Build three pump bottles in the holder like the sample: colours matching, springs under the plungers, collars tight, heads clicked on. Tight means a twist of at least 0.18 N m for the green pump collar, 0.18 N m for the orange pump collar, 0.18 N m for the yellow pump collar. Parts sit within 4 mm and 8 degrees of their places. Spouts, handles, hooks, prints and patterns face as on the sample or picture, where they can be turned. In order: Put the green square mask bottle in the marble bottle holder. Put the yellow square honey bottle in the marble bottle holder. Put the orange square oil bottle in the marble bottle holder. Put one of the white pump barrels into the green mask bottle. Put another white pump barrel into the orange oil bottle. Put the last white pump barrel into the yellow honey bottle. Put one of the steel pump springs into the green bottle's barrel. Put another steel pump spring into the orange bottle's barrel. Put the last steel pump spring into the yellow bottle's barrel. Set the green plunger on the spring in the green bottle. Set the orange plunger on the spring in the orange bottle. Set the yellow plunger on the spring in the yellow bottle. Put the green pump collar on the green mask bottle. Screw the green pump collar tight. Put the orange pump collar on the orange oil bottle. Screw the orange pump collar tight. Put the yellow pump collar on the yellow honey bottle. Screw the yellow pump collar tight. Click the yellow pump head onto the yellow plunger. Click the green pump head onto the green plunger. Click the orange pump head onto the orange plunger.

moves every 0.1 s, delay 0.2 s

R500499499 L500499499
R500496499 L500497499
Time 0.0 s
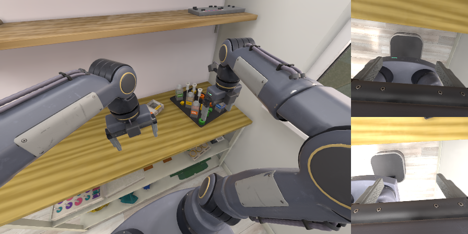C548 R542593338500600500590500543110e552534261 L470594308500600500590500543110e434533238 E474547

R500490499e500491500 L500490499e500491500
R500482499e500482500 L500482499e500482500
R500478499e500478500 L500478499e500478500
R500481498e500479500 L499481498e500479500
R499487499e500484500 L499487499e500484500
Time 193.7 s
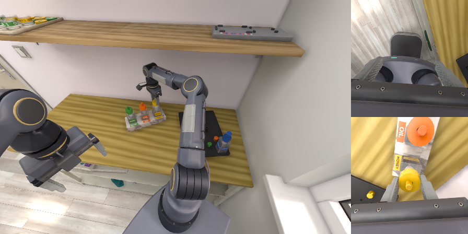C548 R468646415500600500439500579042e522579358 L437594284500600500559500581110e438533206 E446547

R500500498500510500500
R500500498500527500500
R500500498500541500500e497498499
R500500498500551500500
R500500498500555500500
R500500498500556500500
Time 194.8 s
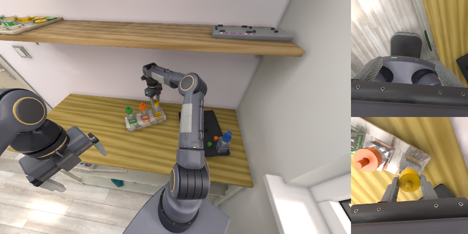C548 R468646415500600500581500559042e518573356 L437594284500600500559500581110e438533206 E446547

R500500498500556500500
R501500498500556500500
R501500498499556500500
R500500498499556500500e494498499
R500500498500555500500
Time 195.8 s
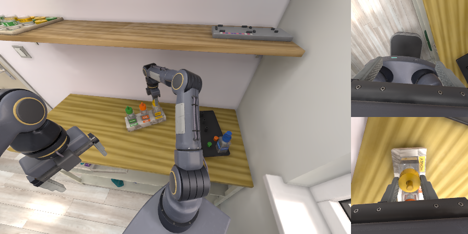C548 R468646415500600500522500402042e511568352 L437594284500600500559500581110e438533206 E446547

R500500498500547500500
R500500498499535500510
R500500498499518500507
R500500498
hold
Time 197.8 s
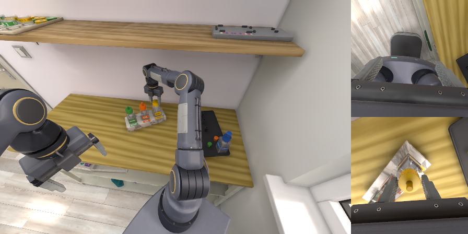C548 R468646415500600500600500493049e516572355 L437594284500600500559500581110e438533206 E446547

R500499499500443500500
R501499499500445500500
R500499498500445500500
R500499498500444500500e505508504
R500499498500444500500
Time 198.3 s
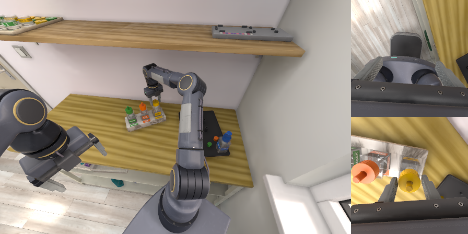C548 R468646415500600500565500576049e519575356 L437594284500600500559500581110e438533206 E446547

R501499499500444500500
R500498499500445500500e504508504
R499499499500444500500
R500499499500444500500
R500499498500444500500
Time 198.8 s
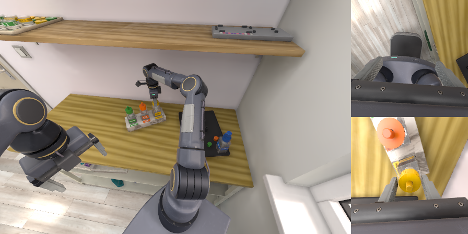C548 R468647415500600500458500591049e521579358 L437594284500600500559500581110e438533206 E446547

R500499498500445500500e505509503
R501499499501457500500
R501499499501480500500
R500498498500494500500
hold
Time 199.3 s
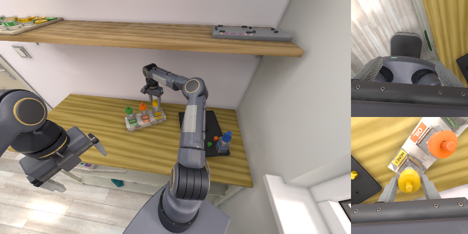C548 R468647415500600500406500533049e523582359 L437594284500600500559500581110e438533206 E446547

R500499499500501500489
hold
hold
hold
hold
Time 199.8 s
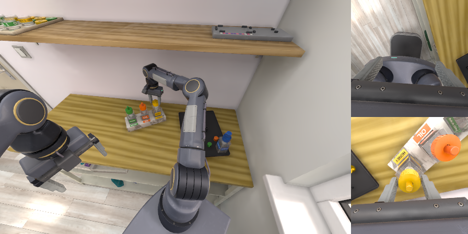C548 R468647415500600500405500532043e523582359 L437594284500600500559500581110e438533206 E446547

hold
R500499498500500500495
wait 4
R501499498
hold
hold
R501499498500522500500
R501499498500545500500
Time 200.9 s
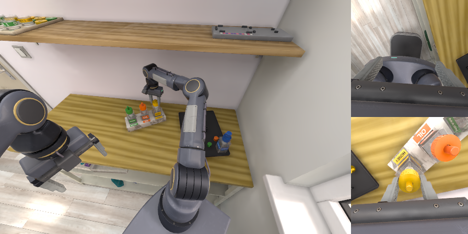C548 R468647415500600500405500532042e523582359 L437594284500600500559500581110e438533206 E446547

R500499498500555500500e496496498
R500499498500555500500
R500499498500556500500
R500499498499557500500
R501499498499555500500e495497499
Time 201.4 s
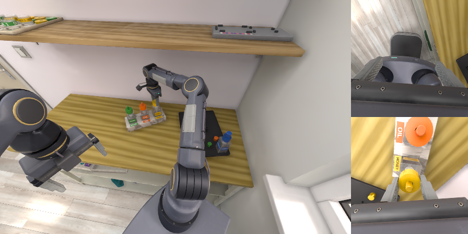C548 R468646415500600501461499592042e521578358 L437594284500600500559500581110e438533206 E446547

R501499498500556500500
R501499498500556500500
R500499498500555500500
R500499498499557500500e494497499
R500499498499557500500
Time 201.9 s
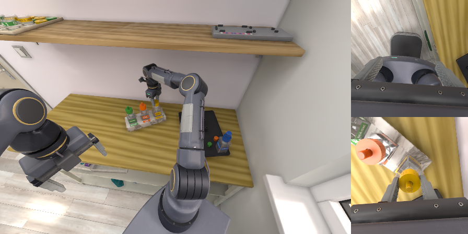C548 R468646415500600501567500574042e519574356 L437594284500600500559500581110e438533206 E446547

R501500498500555500500
R501499498500556500500
R501499498500557499500e493497498
R501500499500556499500
R501500498500556499500
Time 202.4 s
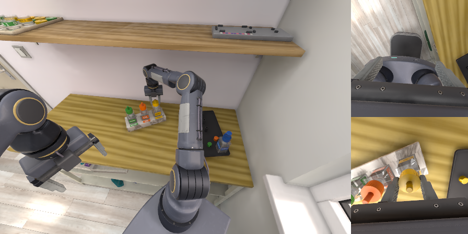C548 R468647415499600500599501489042e516571354 L437594284500600500559500581110e438533206 E446547

R501500498500556500500
R501499498499556500500e493497498
R501499498499556499500
R500499498499556499500
R500499497500555500500e493496498
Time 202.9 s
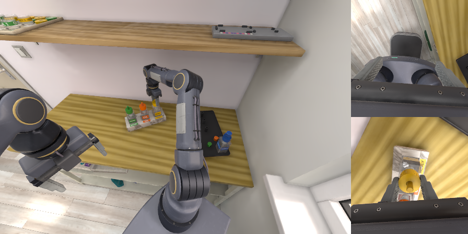C548 R468647415499600500540500408042e512568352 L437594284500600500559500581110e438533206 E446547

R500499497500556500500
R500499498500551500510
R500499498499531500508
R500499498499512500500
hold
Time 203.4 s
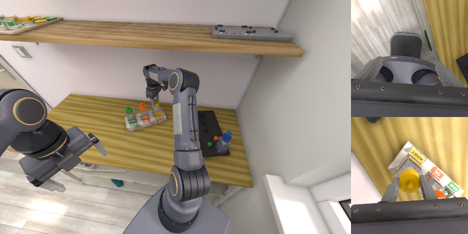C548 R468647415500600501447500415042e508566351 L437594284500600500559500581110e438533206 E446547

hold
hold
R501499499500496500500
R501499499500477500500
R500499499500456500500e508505503
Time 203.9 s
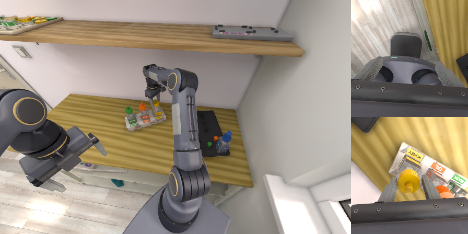C548 R468647415500600500445500416050e508566351 L437594284500600500559500581110e438533206 E446547

R500499499500447500500
R501499499500445500500
R500499498500445500500
R500499498500444500500e508506504
R500498498500444500500
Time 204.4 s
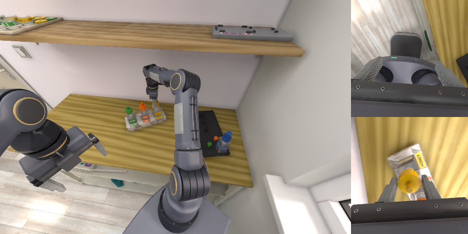C548 R468647415500600500535500406050e512569353 L437594284500600500559500581110e438533206 E446547

R501499499500445500500
R500499499500444500500
R500499499500445500500e507508505
R500499498500443500500
R501499498500444500500
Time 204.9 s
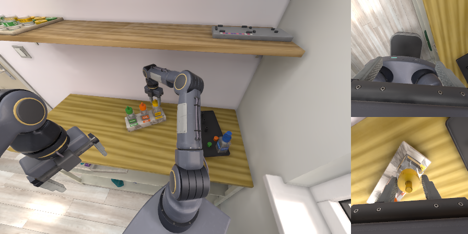C548 R468647415500600500596500472050e515572355 L437594284500600500559500581110e438533206 E446547

R500498499500444500500
R500498499500444500500e506509505
R500499499500445500500
R501500498500444500500
R500499498500443500500
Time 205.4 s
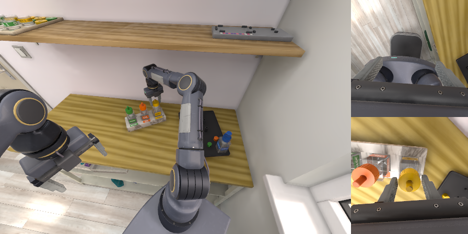C548 R468647415500600500572500569050e519575357 L437594284500600500559500581110e438533206 E446547

R500498498500443500500e505509504
R500499499500444500500
R500499499500444500500
R500499499500444500500
R500499499501444500500e505508503
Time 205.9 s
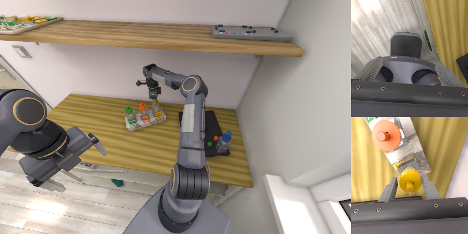C548 R468647415500600500467500594050e521579358 L437594284500600500559500581110e438533206 E446547

R500499498500443500500
R501499498500447500500
R501498499500467500500
hold
hold
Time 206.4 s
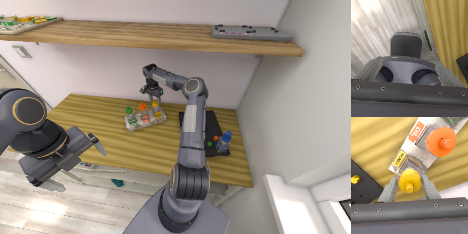C548 R468647415500600500405500532050e523581359 L437594284500600500559500581110e438533206 E446547

R500499498501500500488
hold
R500499499500500500500
hold
hold
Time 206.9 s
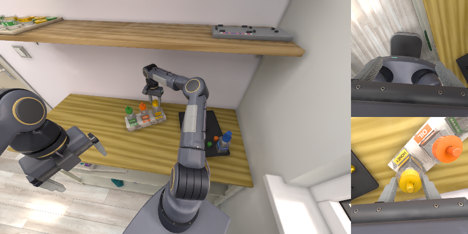C548 R468647415500600501405500531043e523581359 L437594284500600500559500581110e438533206 E446547

hold
R500499498500500500494
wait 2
R500499499500523501500
R500499499500546501500e499497499
R500499498500555500500
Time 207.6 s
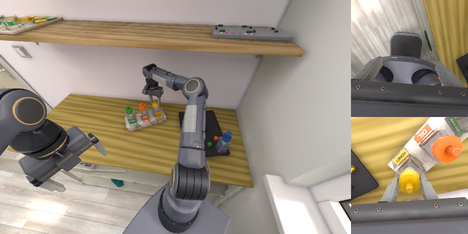C548 R468647415500600500410500543043e522581359 L437594284500600500559500581110e438533206 E446547

R500499498500555500500
R501499498500556500500e496495498
R501499498500555500500
R501499498500557500500
R501499498500557499500
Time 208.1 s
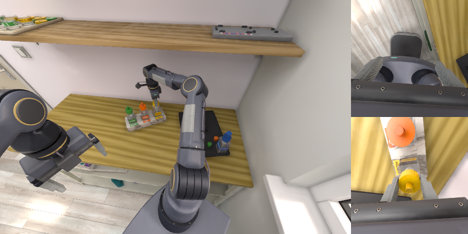C548 R468647415500600500502500600043e521578358 L437594284500600500559500581110e438533206 E446547

R501499498500555499500e494497499
R501500498500555500500
R501500499500556500500
R501500499500557500500
R500500499500555499500e493496497
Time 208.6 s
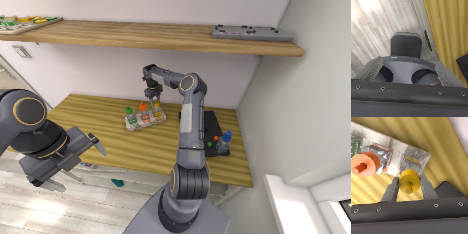C548 R468647415500600500587500549043e518574356 L437594284500600500559500581110e438533206 E446547

R501500498500556499500
R501500498500556499500
R501500498500556499500e494496498
R501500498500555499500
R501500498500557499500
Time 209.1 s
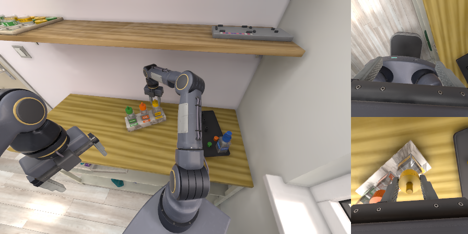C548 R468647415499600500586501450043e515571354 L437594284500600500559500581110e438533206 E446547

R501500497499556499500
R501500497499555499500e493498498
R501500497499555499500
R501499497499556500500
R500499497499555500500
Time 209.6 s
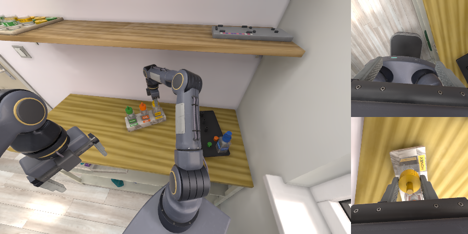C548 R468648415500600501500501400043e511568352 L437594284500600500559500581110e438533206 E446547

R500499498499552500510
R500499498499533500507e496500500
R500499498500512500500
hold
hold
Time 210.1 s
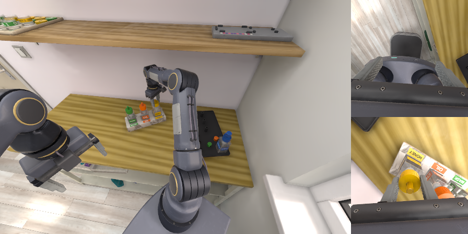C548 R468648415500600500443500418049e509567351 L437594284500600500559500581110e438533206 E446547

hold
R500499498500496500500
R500499498500477500500
R500498499500456500500
R501499499500446500500e507507505
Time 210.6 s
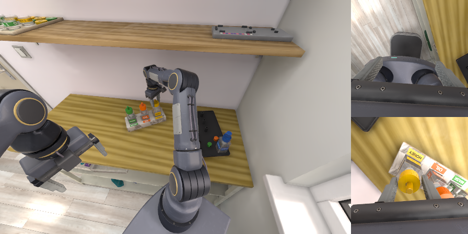C548 R468648415500600500464500407050e509567351 L437594284500600500559500581110e438533206 E446547

R500499499500446500500
R500499499500444500500
R500498498500445500500e507506505
R501499498500445500500
R501499499500444500500
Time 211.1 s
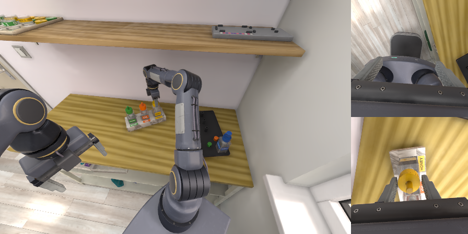C548 R468648415500600500561500421050e513570353 L437594284500600500559500581110e438533206 E446547

R500499499500444500500
R500499498500444500500e506508504
R500499498500444500500
R500499499500443500500
R500498499500444500500
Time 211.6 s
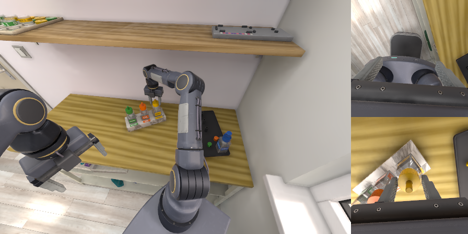C548 R468647415500600500599500513050e516573355 L437594284500600500559500581110e438533206 E446547

R501499498500444500500e507508505
R500499498500444500500
R500499499500445500500
R500499499500445500500
R501499499500445500500e506509504
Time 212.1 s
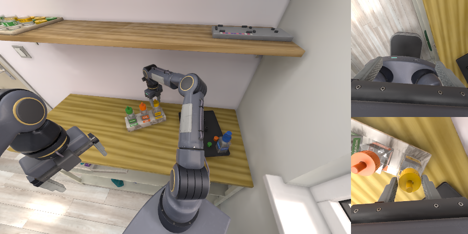C548 R468648415500600500548500588050e519576357 L437594284500600500559500581110e438533206 E446547

R501499499500443500500
R500499498500445500500
R500498498501444500500
R500499498500443500500e505508503
R500499499500444500500
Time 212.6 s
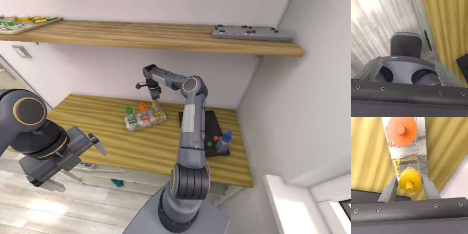C548 R468648415500600500440500580050e522579358 L437594284500600500559500581110e438533206 E446547

R500499499500449500500
R500498499500467500500
hold
hold
R500499498500500500488
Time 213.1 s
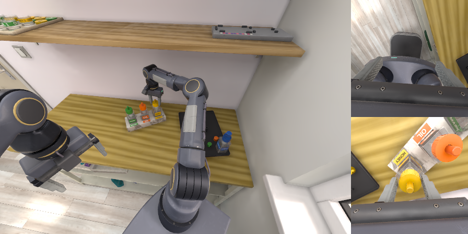C548 R468648415500600500405500532050e523582359 L437594284500600500559500581110e438533206 E446547

hold
hold
hold
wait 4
R500499499501522500500e500500500
R500499499501544500500
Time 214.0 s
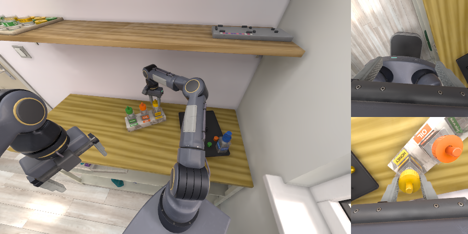C548 R468648415500600500405500532042e523582359 L437594284500600500559500581110e438533206 E446547

R501499498500554501500
R501499498500555500500
R501499499500555500500e495496498
R501499499500555499500
R501499498500556499500
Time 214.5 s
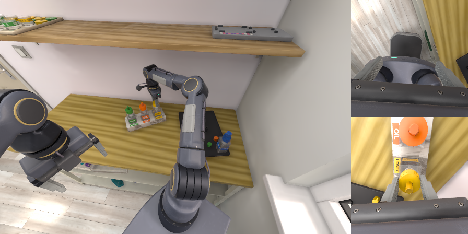C548 R468648415500600500469500595042e522579358 L437594284500600500559500581110e438533206 E446547

R501499498500556500500e495495499
R501499498500556500500
R501499498500557500500
R500500498500557500500
R500500498500555500500e494497499
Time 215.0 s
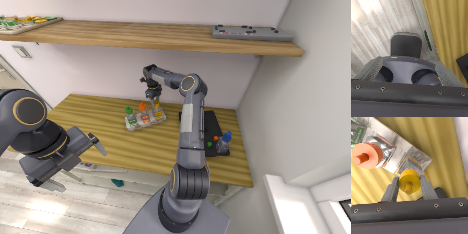C548 R468648415500600500574500567042e519575356 L437594284500600500559500581110e438533206 E446547

R500500498500556499500
R501500498500557500500
R501500498500557500500
R501500498500556499500e493497499
R501500498499555499500
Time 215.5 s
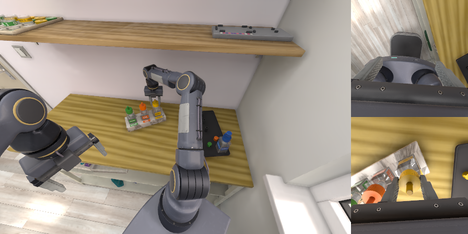C548 R468648415499600500598501479042e516571355 L437594284500600500559500581110e438533206 E446547

R501500498499555499500
R501500498500556499500
R501500498500555499500
R501500498499557499500e493498498
R501500498499557499500
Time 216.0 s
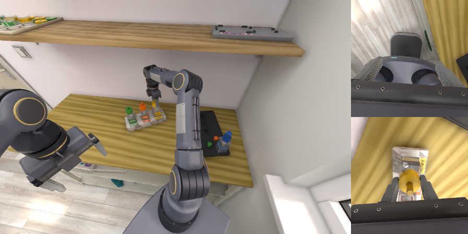C548 R468648415499600501533501405042e512569353 L437594284500600500559500581110e438533206 E446547

R500499497499554500500
R500499497500550500500
R500499498500532500500
hold
hold
